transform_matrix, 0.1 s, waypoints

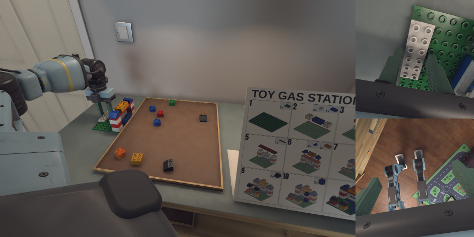R 339 -135 178, 0 0 -100, 0 -100 0, 110. L 290 767 28, -1 0 -100, 67 -74 0, 38. Base. Head 53 34. Camera 182 71 424, 50 66 -57, 80 -60 0
right matrix: 1.000 0.000 0.000 0.339 0.000 -1.000 0.000 -0.135 0.000 0.000 -1.000 0.178; gripper: 0.110
left matrix: 0.741 0.672 -0.006 0.290 0.672 -0.741 -0.001 0.767 -0.005 -0.003 -1.000 0.028; gripper: 0.038
base: 0.000 0.000 0.000
head: 0.924 0.601

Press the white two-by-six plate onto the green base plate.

left matrix: 0.735 0.679 -0.009 0.290 0.679 -0.735 0.000 0.767 -0.007 -0.006 -1.000 0.038
base: 0.001 0.000 0.000
